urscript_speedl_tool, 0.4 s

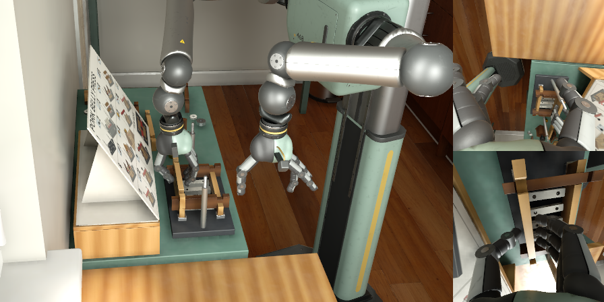R -68 987 1372, 12 99 2, 99 -12 12, 24, tips 0 -22 145, 23 20 147, 0 20 147, -23 20 147. L 142 855 1163, 0 100 0, -99 0 -17, 96, tips 0 58 145, 23 -102 129, 0 -56 147, -23 -102 129. Base. Camera 1078, 3 55 84, 100 -6 0

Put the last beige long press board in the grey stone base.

speedl(in_tool([0.059, 0.017, -0.127, -0.02, 0.01, 0.00]), a=5) # right
rq_move(212) # right
set_thumb([0.000, 0.000, 0.003]) # right
set_index([0.000, -0.005, 0.000]) # right
set_middle([0.000, -0.007, 0.001]) # right
set_ring([0.000, -0.004, 0.000]) # right
speedl(in_tool([0.000, 0.000, 0.000, 0.00, 0.00, 0.00]), a=5) # left
rq_move(60) # left
set_thumb([0.000, 0.000, 0.000]) # left
set_index([0.000, 0.000, 0.000]) # left
set_middle([0.000, 0.000, 0.000]) # left
set_ring([0.000, 0.000, 0.000]) # left
set_base([0.000, 0.000, 0.000])
